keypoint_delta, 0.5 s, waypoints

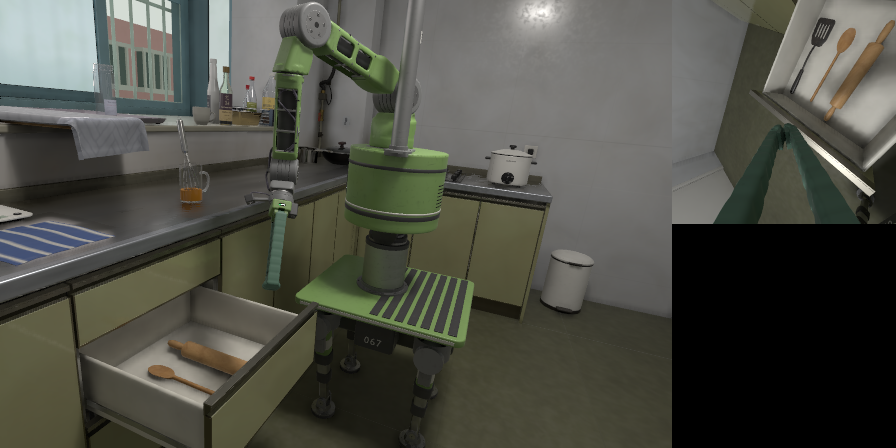R -130 424 918, 1 81 -59, -26 57 78, 0. Camera 739, 2 27 96, 100 -8 0

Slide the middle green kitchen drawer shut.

R597619455482470470466475469
